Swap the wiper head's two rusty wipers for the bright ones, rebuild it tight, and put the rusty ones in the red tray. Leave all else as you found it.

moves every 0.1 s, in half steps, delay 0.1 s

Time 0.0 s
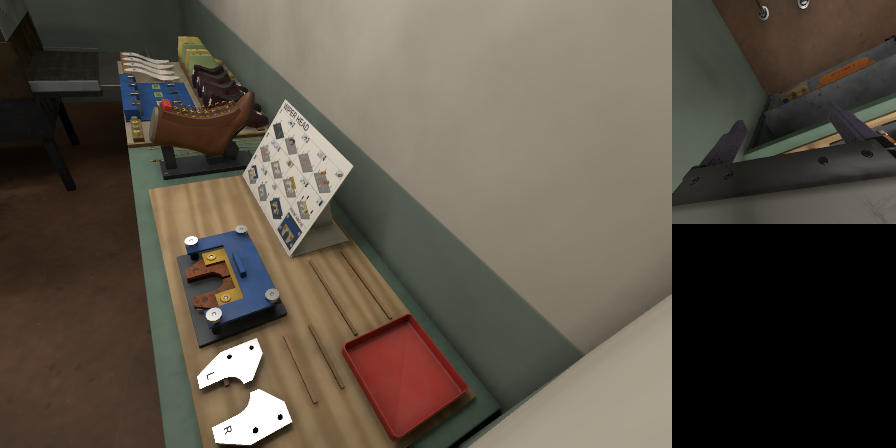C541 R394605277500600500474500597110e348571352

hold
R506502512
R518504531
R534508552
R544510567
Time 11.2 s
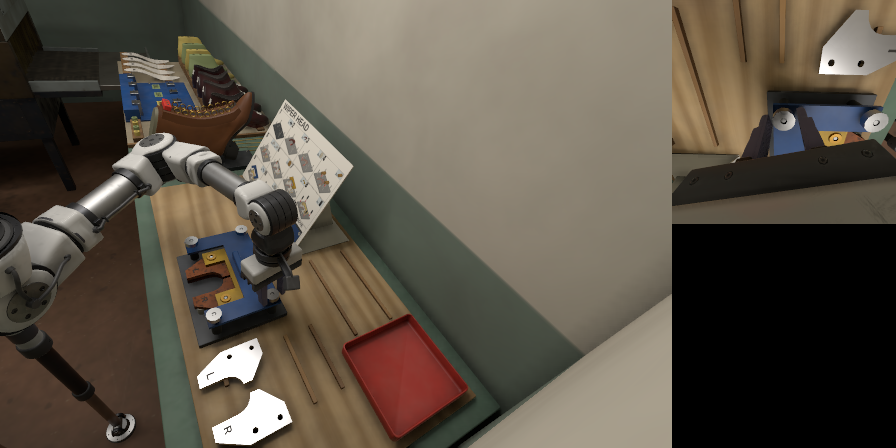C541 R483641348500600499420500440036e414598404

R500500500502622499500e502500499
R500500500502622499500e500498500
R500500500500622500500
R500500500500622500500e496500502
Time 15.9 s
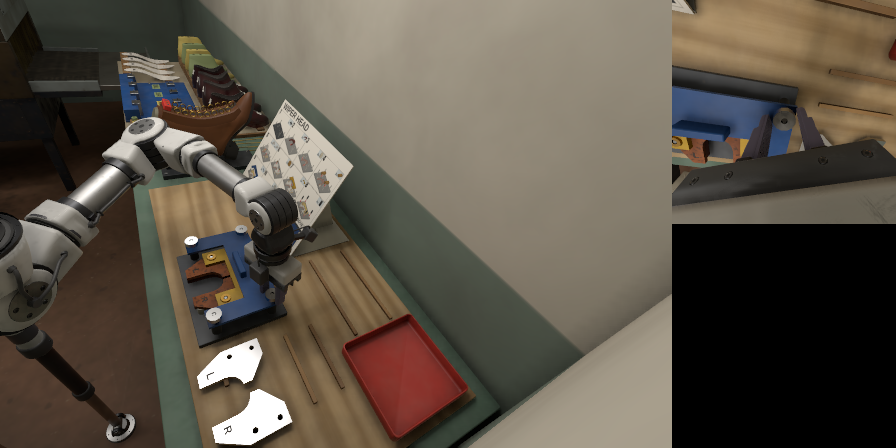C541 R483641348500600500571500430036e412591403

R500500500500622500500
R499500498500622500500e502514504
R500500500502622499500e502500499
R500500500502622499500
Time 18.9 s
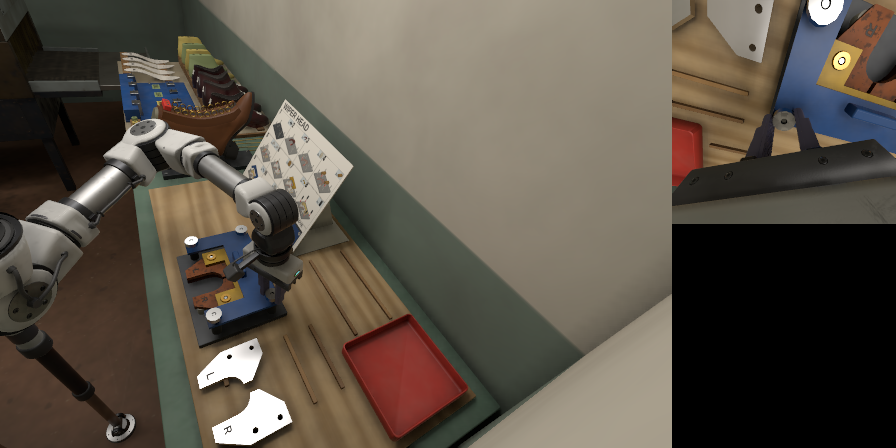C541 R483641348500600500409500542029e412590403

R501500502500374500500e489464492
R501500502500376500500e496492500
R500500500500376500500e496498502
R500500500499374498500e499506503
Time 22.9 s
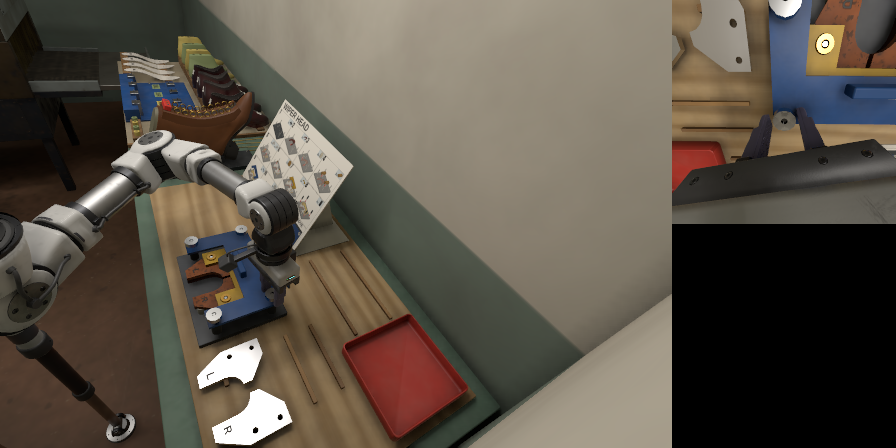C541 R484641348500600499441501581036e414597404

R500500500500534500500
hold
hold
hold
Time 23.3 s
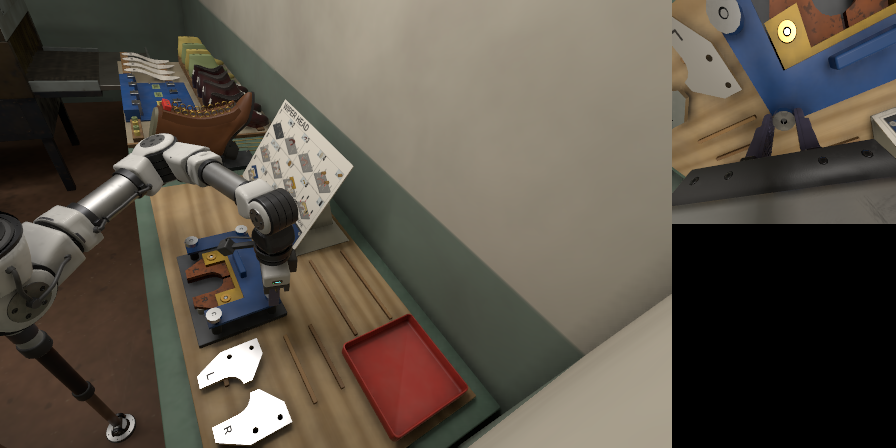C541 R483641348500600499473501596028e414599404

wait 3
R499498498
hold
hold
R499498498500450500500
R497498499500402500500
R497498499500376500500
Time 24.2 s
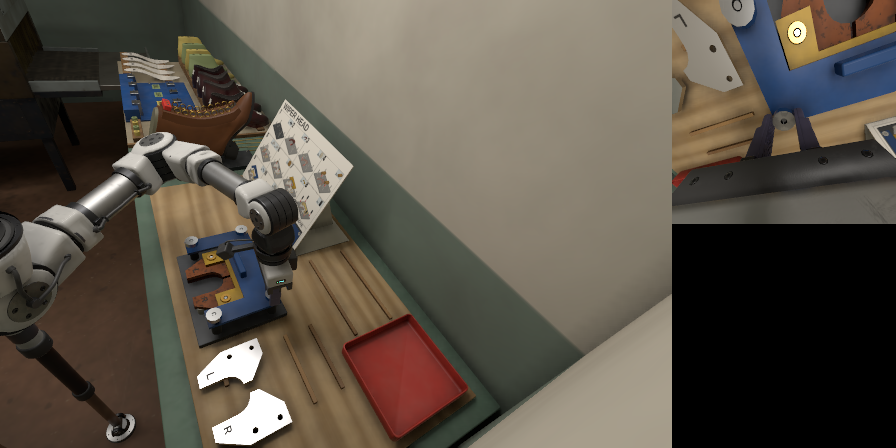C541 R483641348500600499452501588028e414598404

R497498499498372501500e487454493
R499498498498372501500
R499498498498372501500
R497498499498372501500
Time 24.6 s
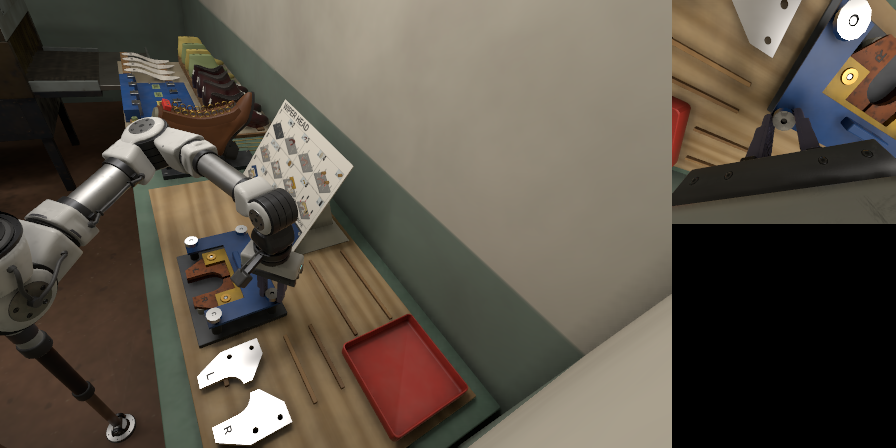C541 R483641348501600500402501519028e411590403

R497498499498372501500e491466491
R497498499498372501500e495486496
R499498498498372501500e499494498
R499498498498372501500e501504502
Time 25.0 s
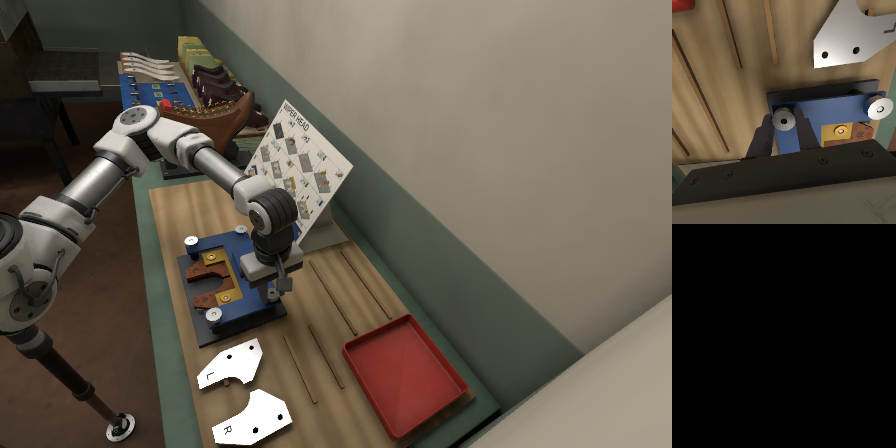C541 R483641348501600500424500435028e410583401

R499498498498372501500
R499498498498372501500e500502500
R497498499498372501500e497498499
R499498498498372501500e502512504
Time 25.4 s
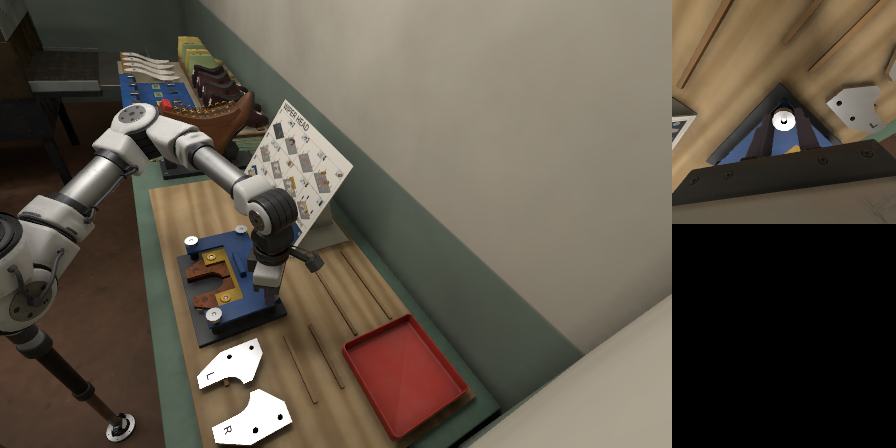C541 R483641348501600500504500400028e410582401

R497498499498372501500e498498501
R499498498497372499500e500510504
R498498501497372499500e496498500
R500496500497374499500e499508503
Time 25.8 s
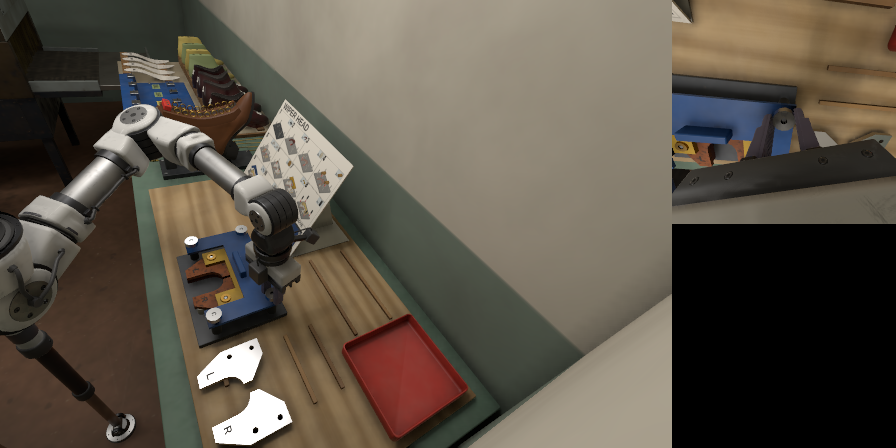C541 R483641348500600500581500441028e410583401

R498494501497374499500e495492498
R498494501497372499500
R498492501500380500500
R500496500500422500500
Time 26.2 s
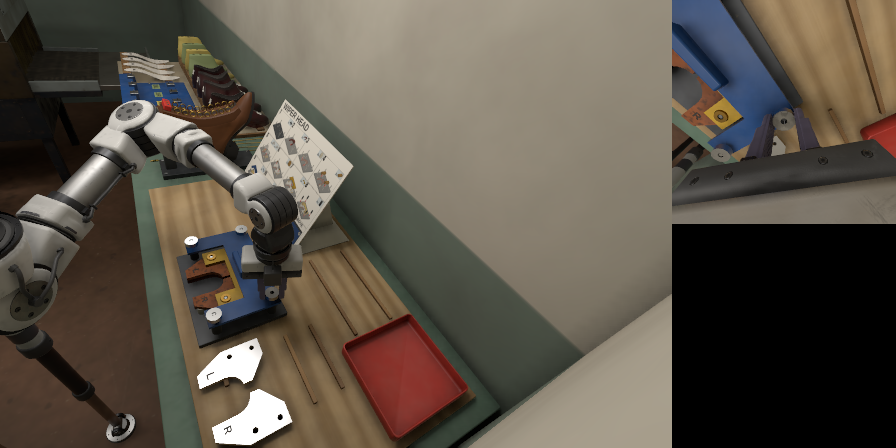C541 R483640348501600499597499526028e409580400

R500498500501468502500
Re502508504
R500500500500500500500
hold
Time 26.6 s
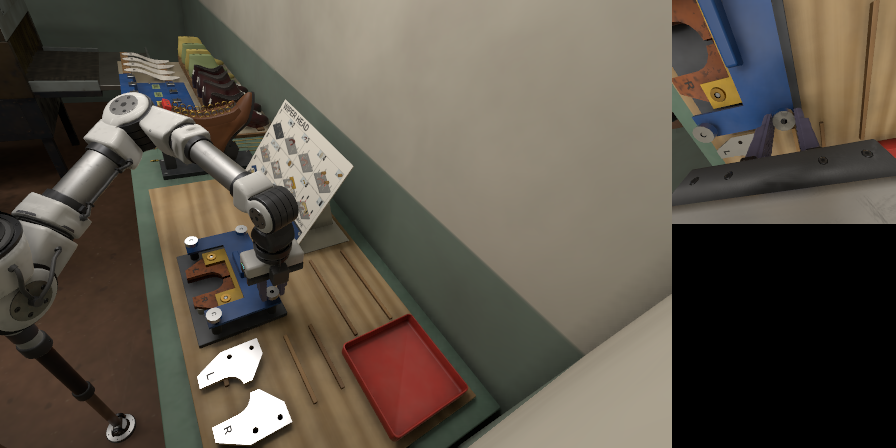C541 R483640348500600500588500548028e409576399

R500496500500506500500
R500480500500534500500e507528510
R503464501500566500500e514544513
R518470509500590500500e523548510
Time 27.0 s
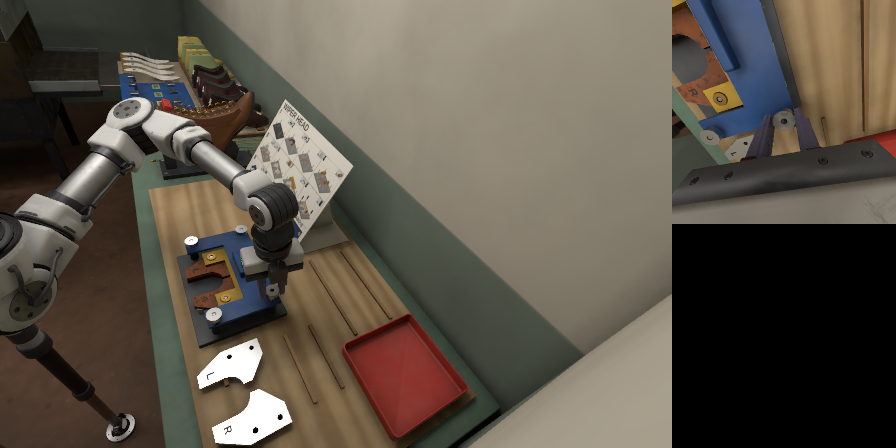C541 R483638348500600500592500540028e409579400

R532486518500600500500e527526500
R539504518501604502500
R537514519502604499500
R536522517502604499500
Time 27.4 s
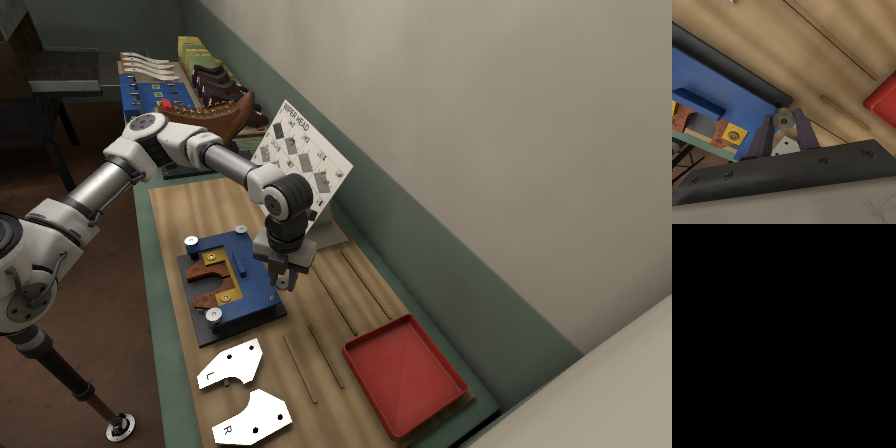C541 R489635351500600499594500465028e414586401

R533524517502604499500
R529528512500606500500
R523534510500606500500
R519540511500606500500
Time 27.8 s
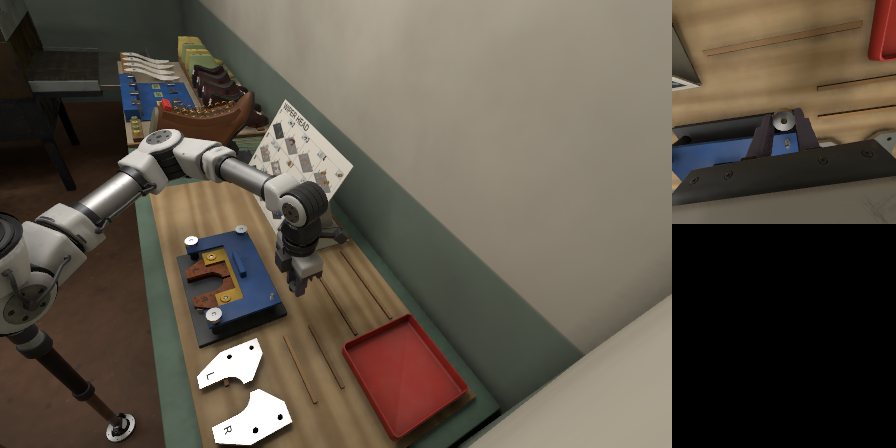C541 R496640354500600500546500411028e419594401

R515544508499604498500e511550503
R511546503499604498500
R508548503500600500500
R503544501502584499500
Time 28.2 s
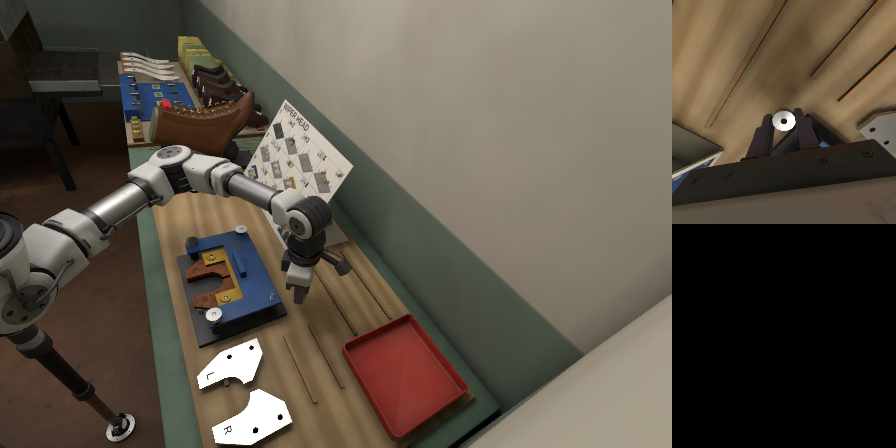C541 R499649355500600499475499403028e422604402

R501536502500562500500
R500520500500536500500
R500506500500514500515
hold
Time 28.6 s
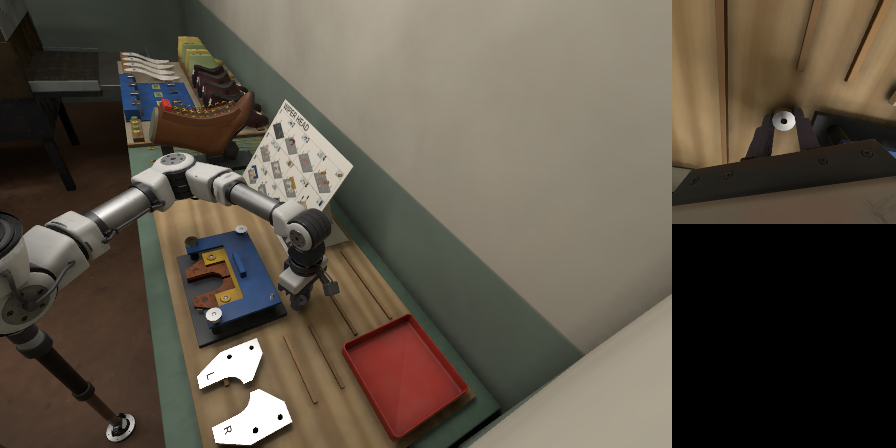C541 R499655356500600499440500420028e422608402

hold
hold
hold
hold
R500478500500524500500
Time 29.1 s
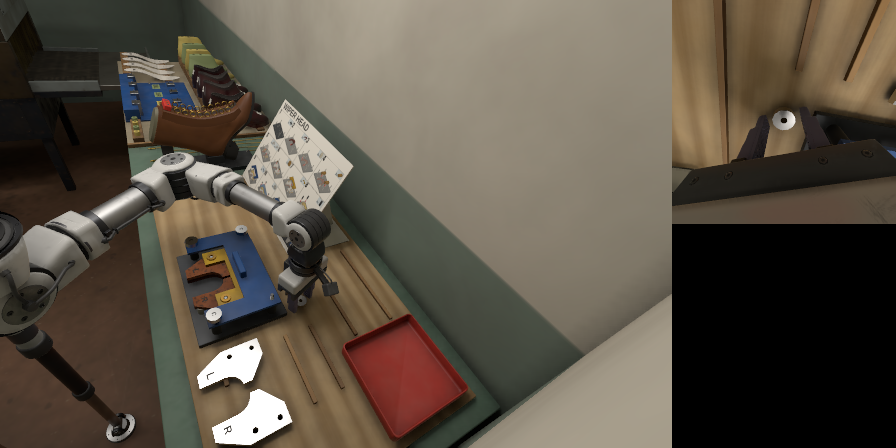C541 R499655356500600500440500420043e422608402

R500454500500550500500
R497432499500578500500e500452496
R492428497500594500500e497446495
R479430490500604500500e487436496
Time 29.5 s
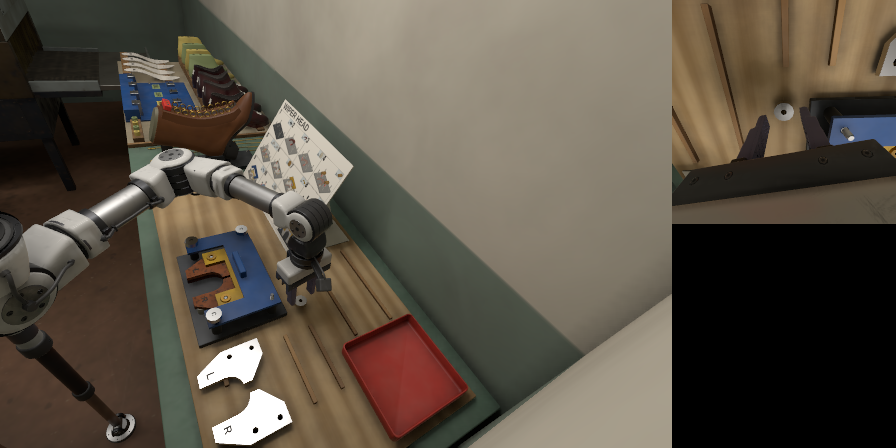C541 R499647355500600499419500442043e422604402

R467442483501608502500e481452498
R456456475501608502500e474458502
R449472470500608500500e471470504
R444484470500608500500
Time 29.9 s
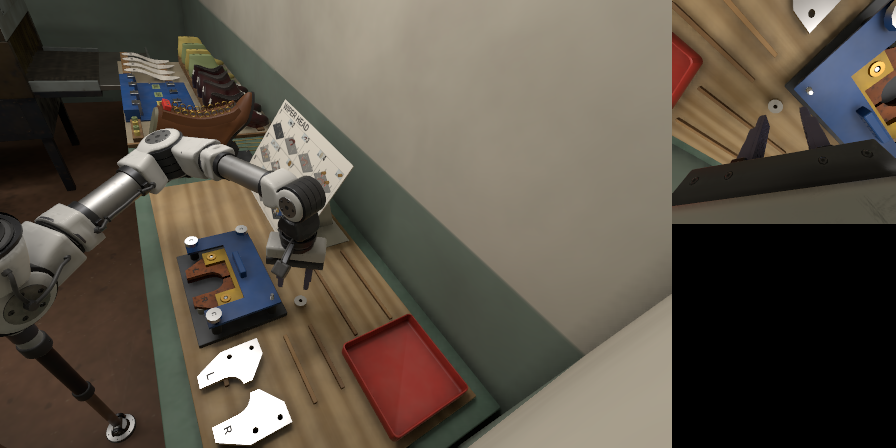C541 R493635352500600500401500513043e419593401

R441494469500608500500e471492508
R441500469501608502500e473496509
R441502468500606500500e477502507
R440504466498606501500e474498507
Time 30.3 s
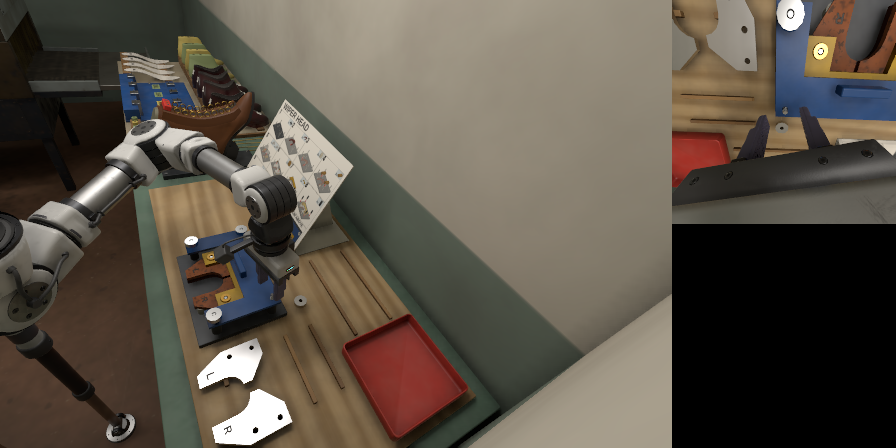C541 R481633346500600500437500578043e412591403

R438506467500608500500e479506507
R434504464500608500500
R433506462501604502500
R437506465501590502500
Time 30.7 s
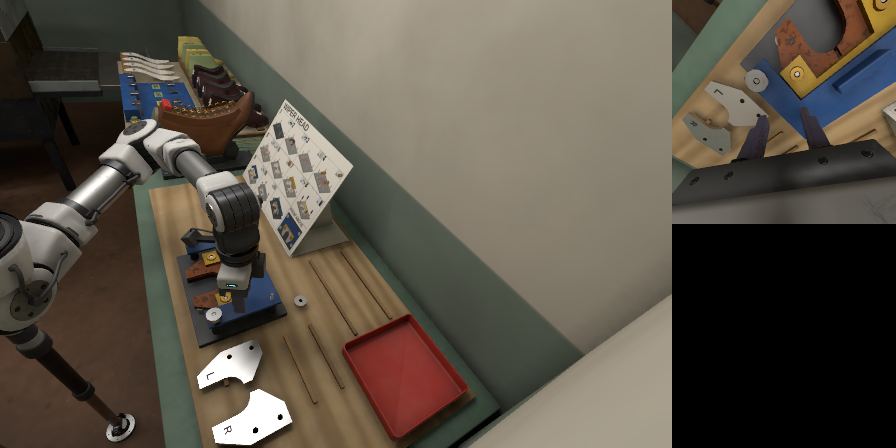C541 R468634339501600500508500600043e408593405

R444506470500574500500
R466502482498544501500
hold
R500500500
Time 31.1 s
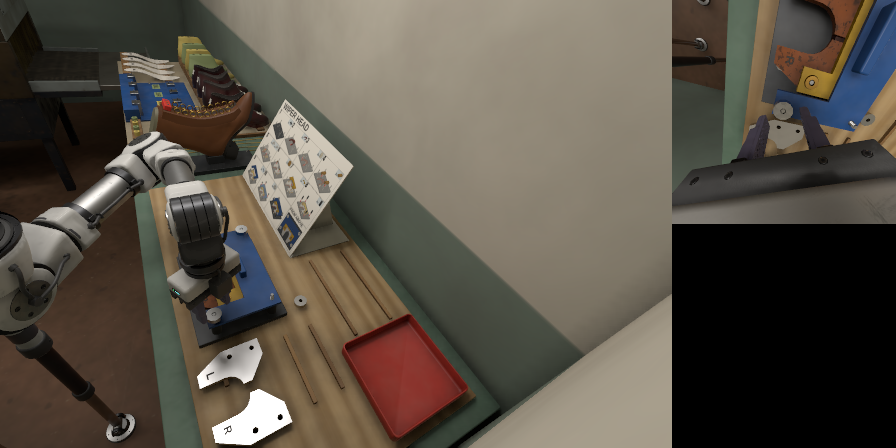C541 R458635333501600500555500583043e408600406

hold
hold
R500500500500500500500
R500508500
R499520503
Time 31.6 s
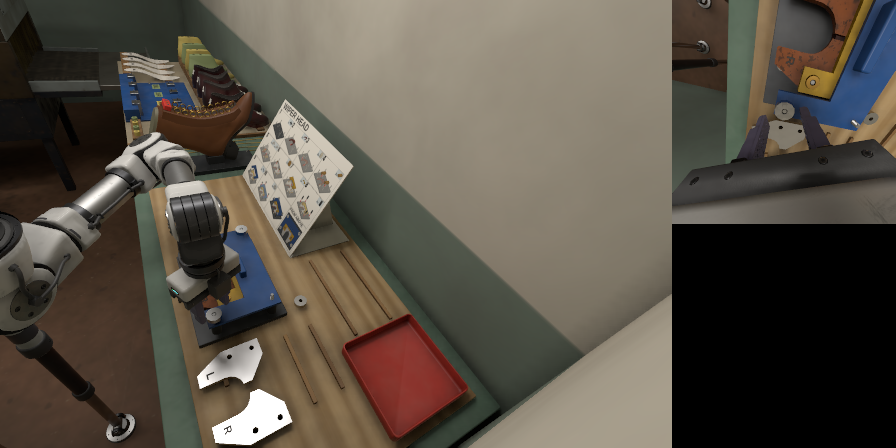C541 R457635333500600499557500582043e408600406

R499530503
R499530503
R500522500
hold
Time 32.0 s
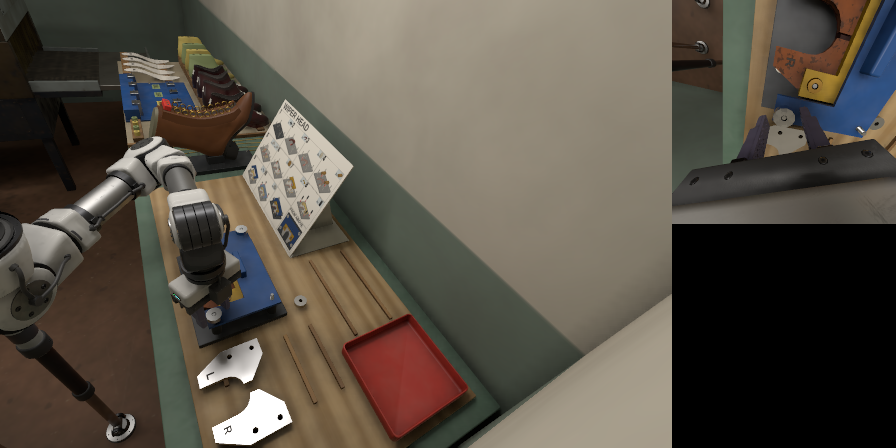C541 R457640333500600499558500582043e407603407

hold
R500500500
R500500500502500499460
R500500500500500500460
R500500500500500500460
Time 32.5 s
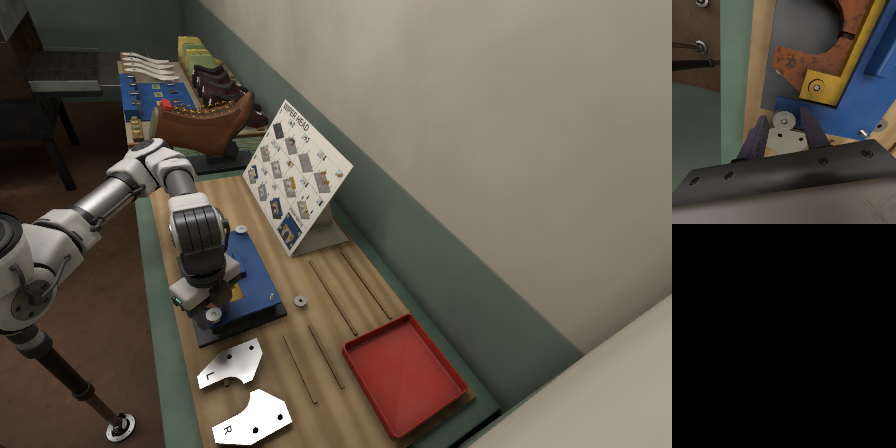C541 R457642333500600500557500582043e407604407

hold
hold
R500500500500500500471
hold
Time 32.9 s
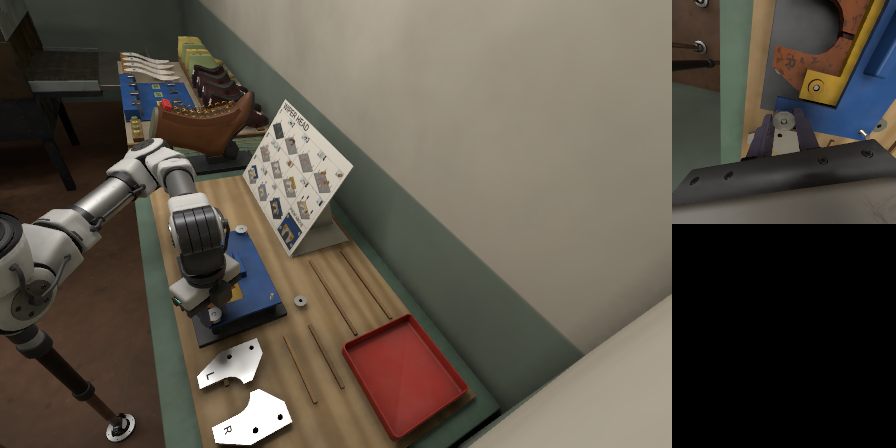C541 R457642334500600500558500582027e407604407

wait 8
R500502500
hold
hold
R500502500500450500500
R500500500500400500500e483452498
R501500502500374500500
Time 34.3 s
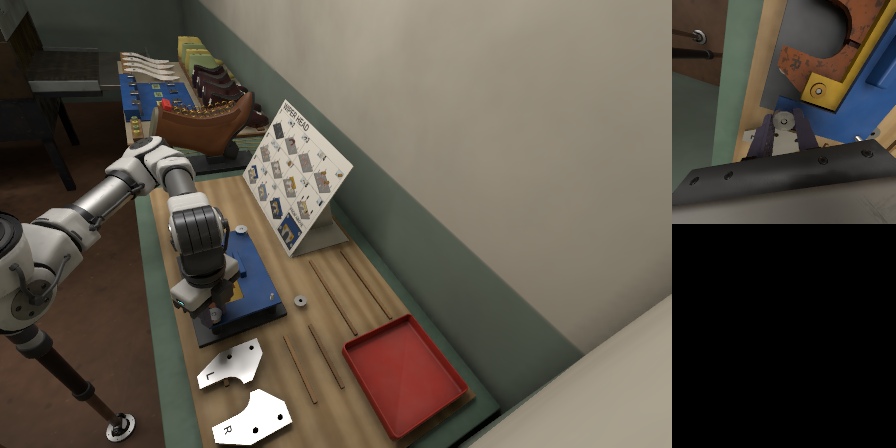C541 R457642334500600500539500592027e407603407

R501500502498372501500
R501500502498372501500e477440490
R501500502500372500500
R501500502500372500500
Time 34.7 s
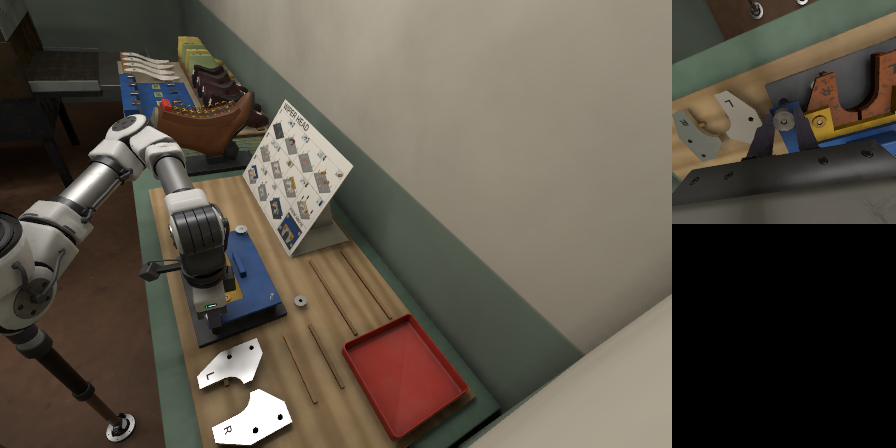C541 R457642333500600500462500593027e403591405

R501500502500372500500e486464491
R501500502500374500500e492476493
R501500502500374500500e497494499
R501500502500372500500e502508504
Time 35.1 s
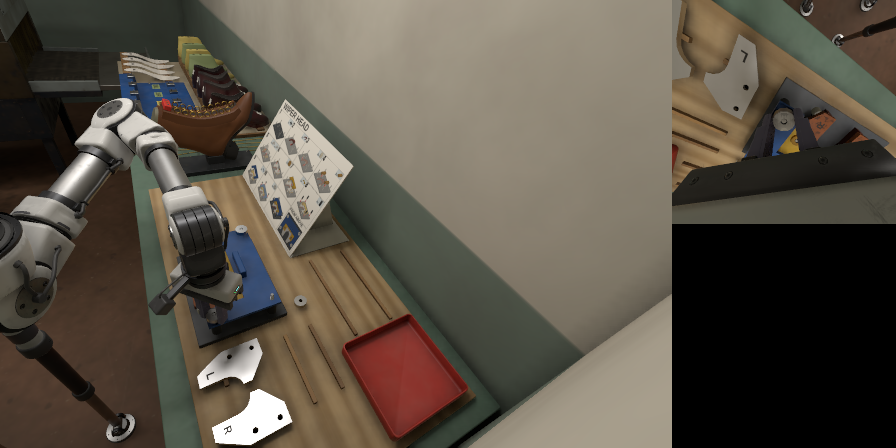C541 R457642333500600500402500518027e400582403

R501500502500372500500e498500501
R501500502499372498500e496502502
R501500502499372498500e499506503
R501500502500372500500e498498501
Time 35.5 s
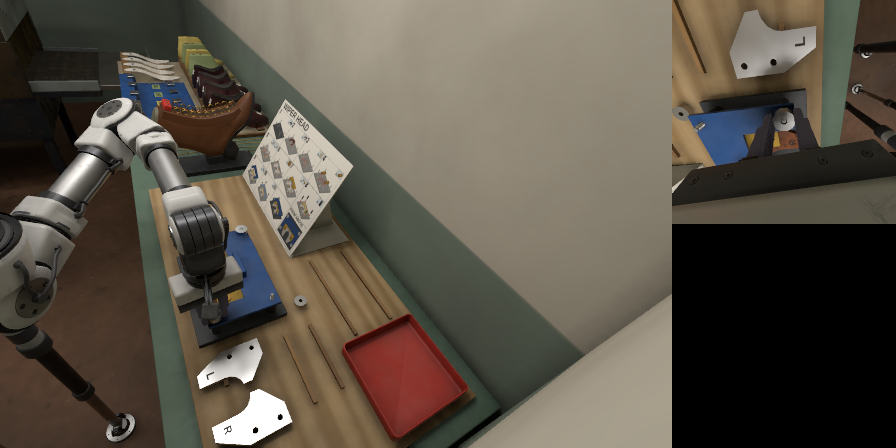C541 R457642333500600500425500434027e400582403

R501500502498372501500e498502501
R501500502498372501500e495494498
R501500502500372500500e498498501
R501500502499372498500e501508502
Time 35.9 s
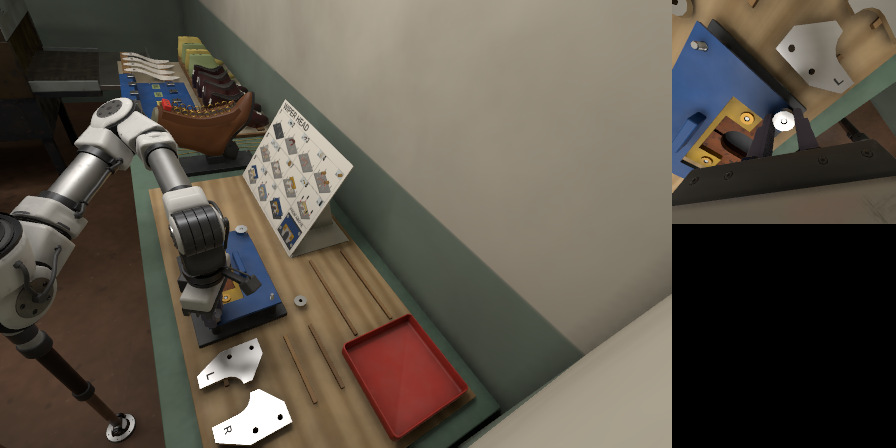C541 R457642333500600500505500400027e400582403

R501500502499374498500e497500499
R501500502499374498500e497498499
R501500502499380498510e497500499
R501500502500420500509e499504503
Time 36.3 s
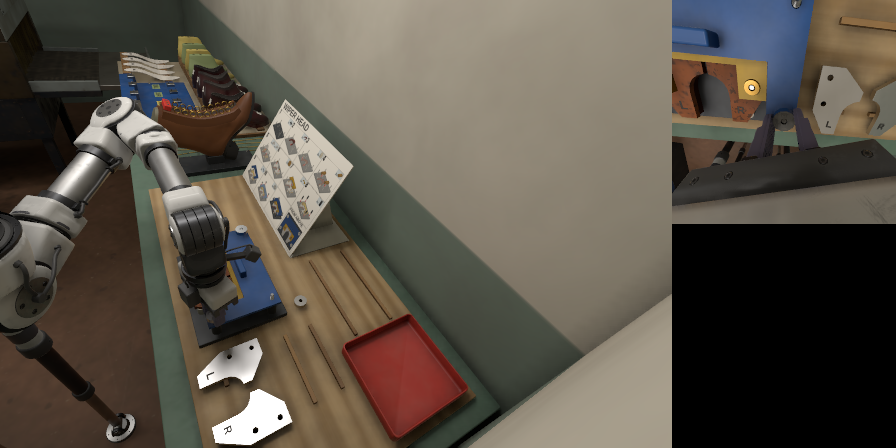C541 R457642333500600500581500441027e399581403

R501500502500472500500
R501500502499538498500
R500500500499590498500
R499502498500616500500e523564515
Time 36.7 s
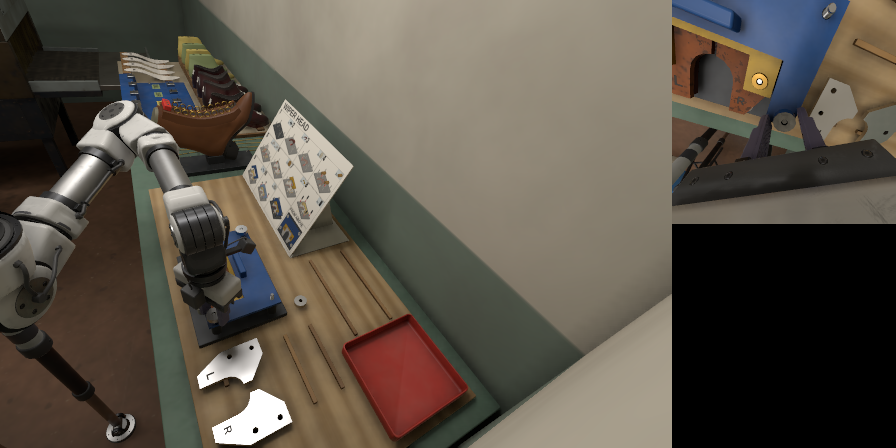C541 R457642334500600500584500445037e400583404

R501500497502622499500
R502500499502622499500
R500500500502622499500
R500500500501622502500e510518502
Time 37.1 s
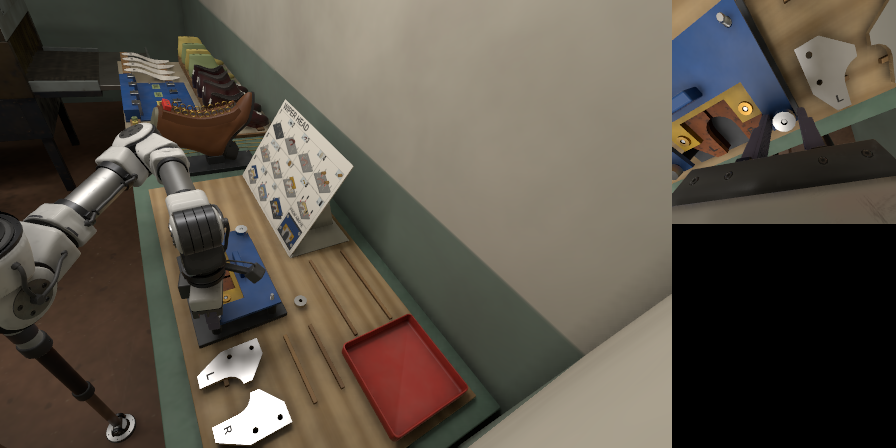C541 R457642334500600500513500401036e404595406

R500500500501622502500e504504500
R500500500500620500500e497494499
R500500500500622500500e496492500
R500500500500622500500e500500500
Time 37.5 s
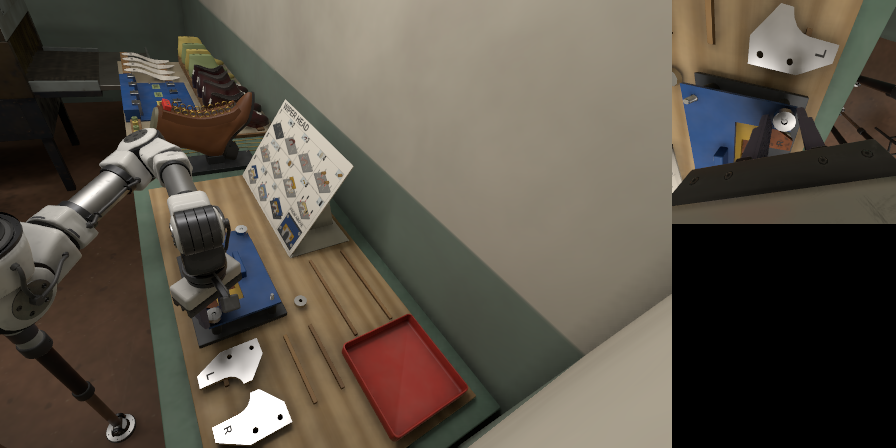C541 R457642333500600500434500425036e406598406

R500500500500622500500e502502499
R500500500500622500500e501506502
R498500501502622499500e498500501
R500500500500620500500e501506502
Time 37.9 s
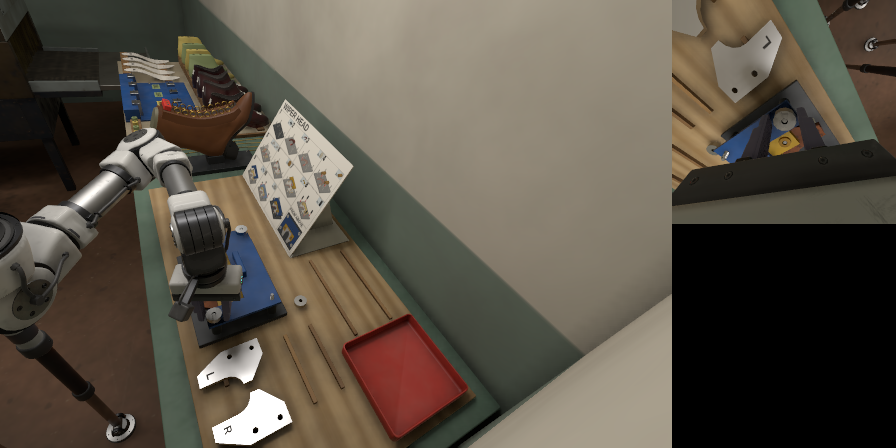C541 R457642334500600500400500501036e406598406

R500500500500620500500e496492500
R500500500500622500500e500502500
R500500500502622499500e499492498
R500500500500622500500e504510500
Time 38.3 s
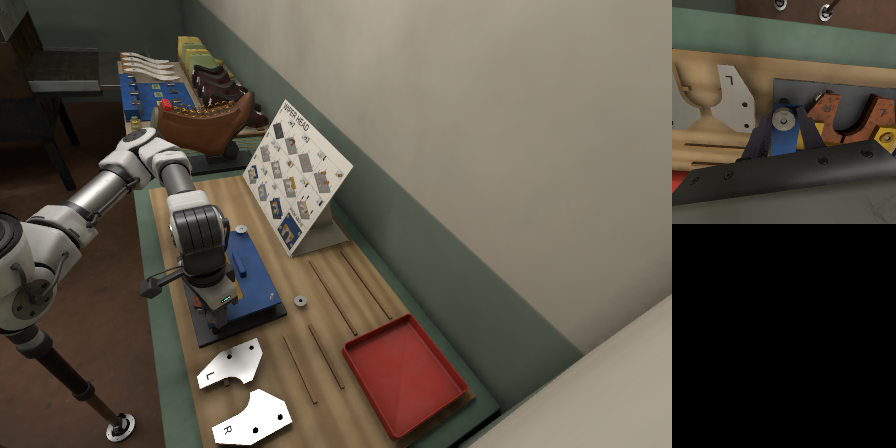C541 R457642334500600500435500576036e405598406

R500500500500622500500e501496497
R500500500500622500500e504510500
R500500500502614499464e504508500
R500502500500576500500
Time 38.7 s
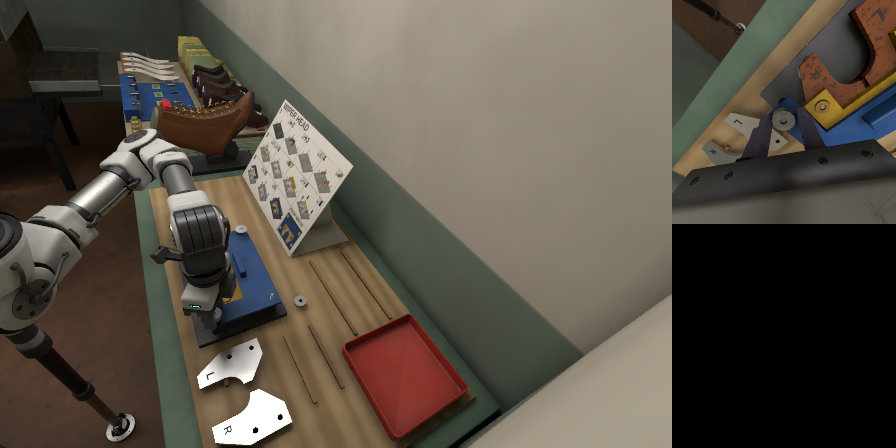C541 R457642334500600500515500599036e406599406

R500500500500534500500e500500500
R500500500
hold
hold
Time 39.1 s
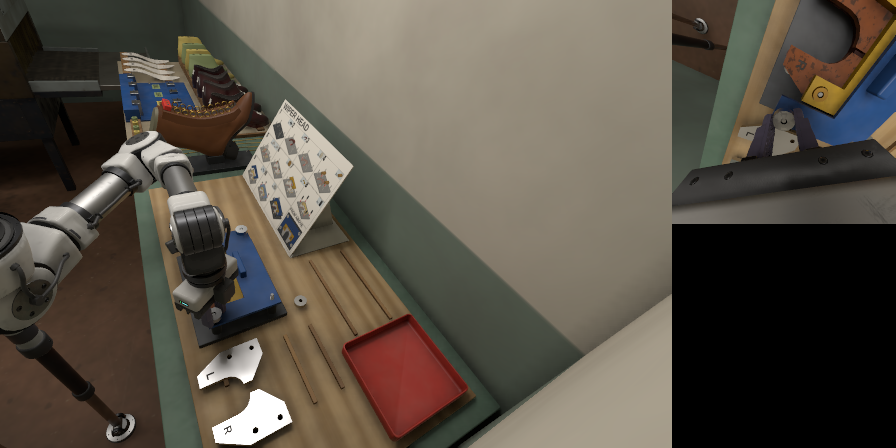C541 R457642333500600500539500592027e406600407

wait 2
R500500500500450500500
R501500502500400500500
R501500502500374500500e476438492
R501500502500374500500
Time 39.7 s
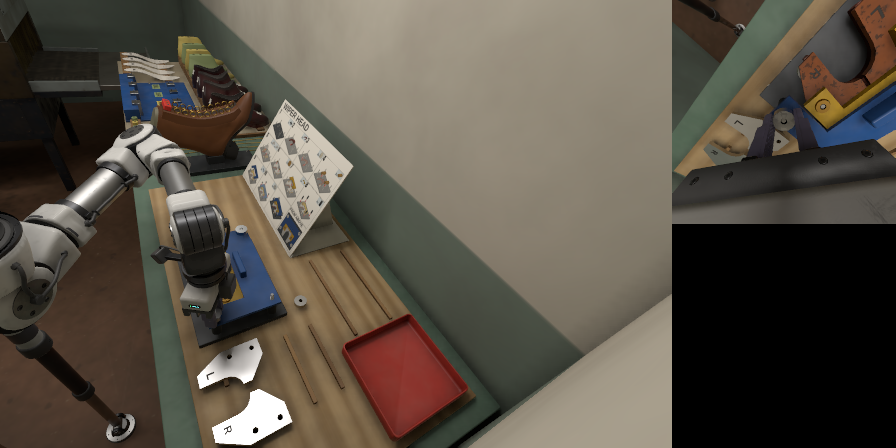C541 R457642333500600500495500600027e404596406

R500500500500374500500
R500500500500372500500
R500500500500372500500e489468492
R500500500500372500500e499494498
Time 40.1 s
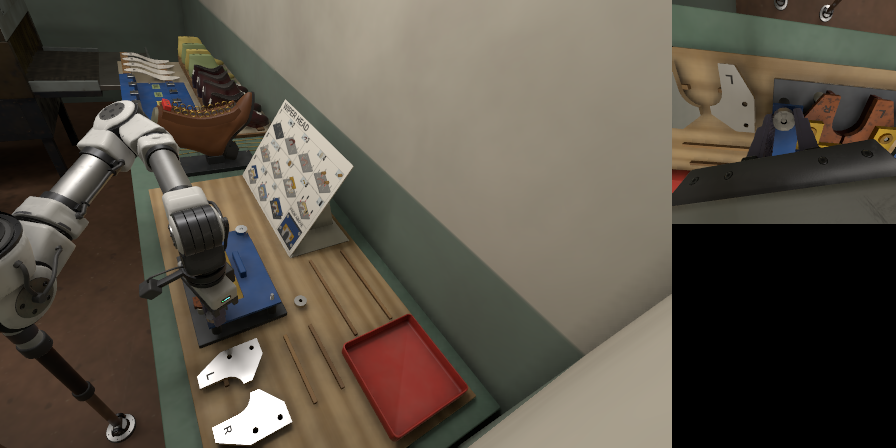C541 R457642333500600500419500559027e400583404

R500500500498372501500e498500501
R500500500498372501500e498502501
R500500500499372498500e498502501
R500500500499374498500e498502501
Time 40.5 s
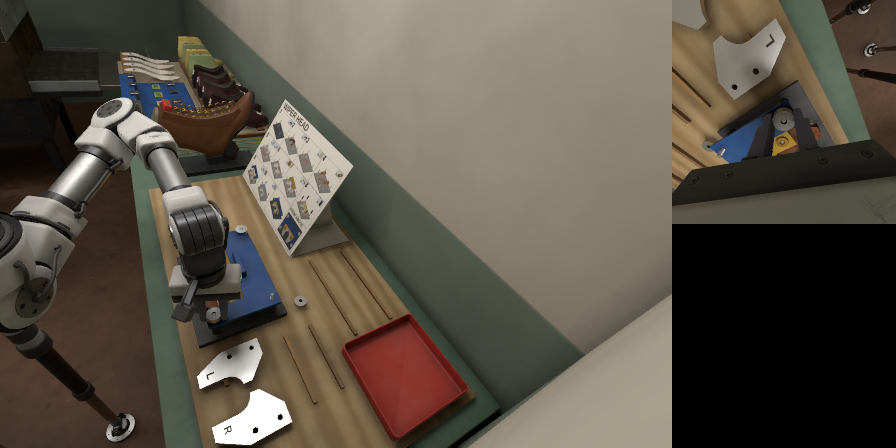C541 R457642333500600500404500473027e400582403

R500500500499374498500e501506502
R503500501499372498500e499498498
R503500501499372498500e496498500
R503500501499372498500e496498500
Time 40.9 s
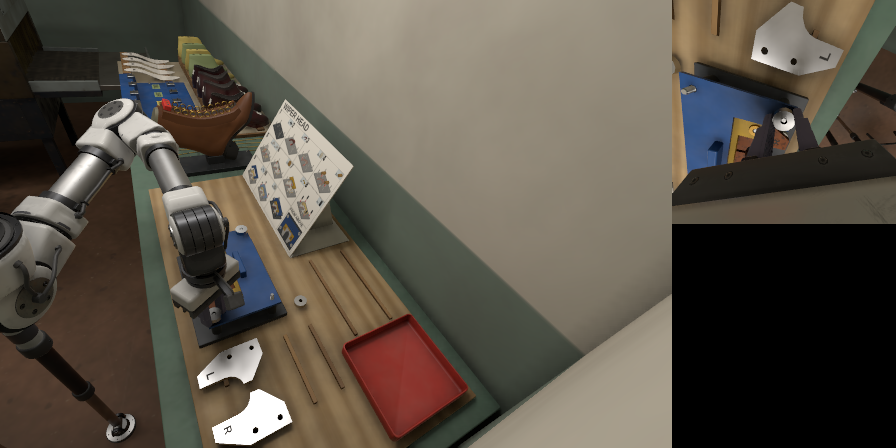C541 R457642333499600500461500408027e400582403

R503500501499372498500e496500502
R503500501499372498500e497504504
R501500502499372498500e496502502
R501500502499372498500e494500501
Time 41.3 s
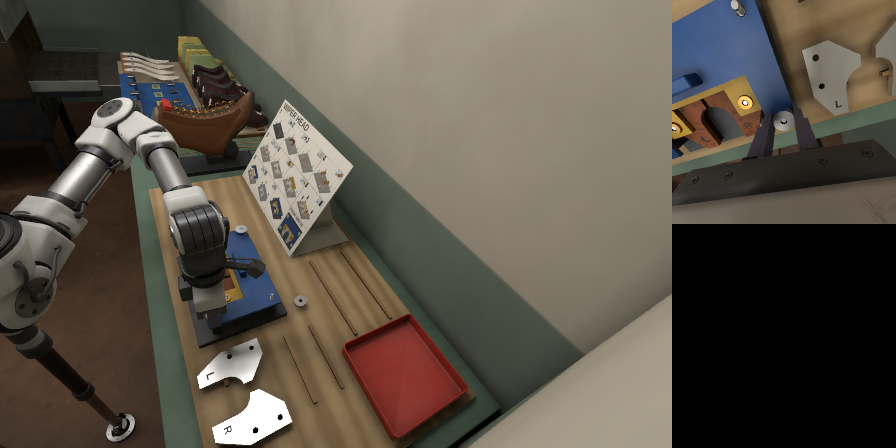C541 R457642333499600500537501407027e400582403

R501500502499372498500e496504502
R501500502499380498510e492492497
R501500502501420497509
R501500502501472497500
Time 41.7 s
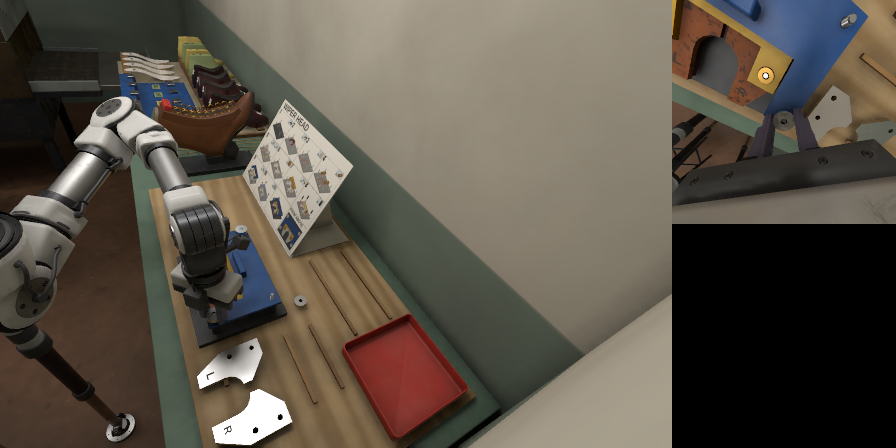C541 R457642333499600500595501469027e399581403

R501500502499540498500
R501500502499590498500e514552515
R501500502502618499500
R500500500502622499500
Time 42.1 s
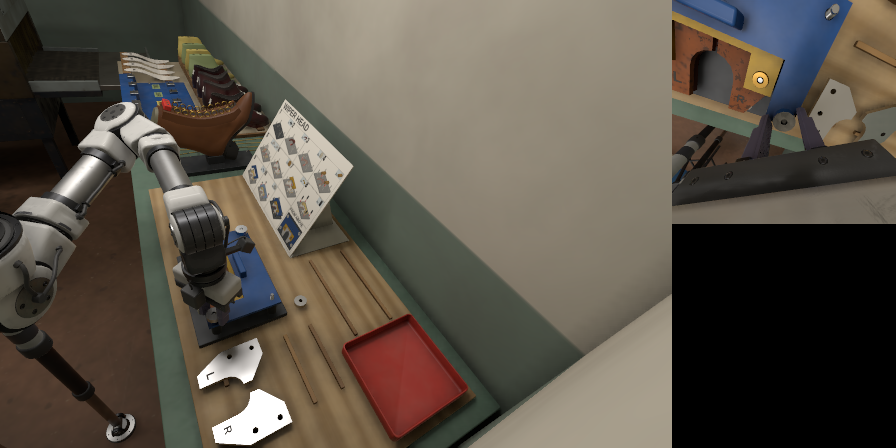C541 R457641334500600500589500455036e400584404

R500500500502622499500e523560510
R500500500500622500500
R500500500500622500500e514532502
R499500498500620500500e507516501
